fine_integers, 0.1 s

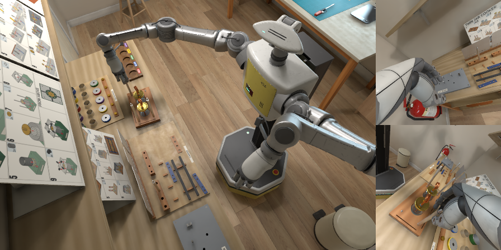R 673 -507 1033, 0 0 -100, 0 100 0, 18, tips 16 34 134, 26 68 135, 7 68 135, -11 43 71. L 426 360 1255, 0 0 -100, -96 -27 0, 35, tips 14 -25 134, 26 -77 136, 7 -77 135, -11 -43 71. Base. Camera 659 554 2061, -15 -50 -85, -90 42 -8
67301,-50670,103253,34,-31413,41,1833,1578,3354,13389,2603,6818,13513,676,6797,13477,-1105,4324,7121,42617,36042,125493,24980,-19038,66,3545,1436,-2512,13435,2580,-7679,13566,733,-7673,13517,-1066,-4342,7119,0,0,0

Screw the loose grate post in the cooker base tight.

67317,-50678,103237,32,-31404,56,1620,1578,3454,13389,2603,6618,13513,675,6597,13477,-1109,4339,7102,42621,36038,125490,24977,-19037,64,3511,1384,-2514,13431,2578,-7594,13564,732,-7675,13514,-1064,-4341,7128,-9,-2,0
